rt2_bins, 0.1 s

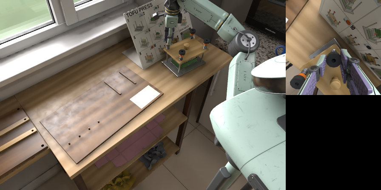R 785 -36 162, 0 0 -100, 90 -44 0, 29. Base. Camera -39 484 864, 59 -27 -76, -41 -91 1

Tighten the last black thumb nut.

0 128 128 128 128 128 88 209 128 128 128
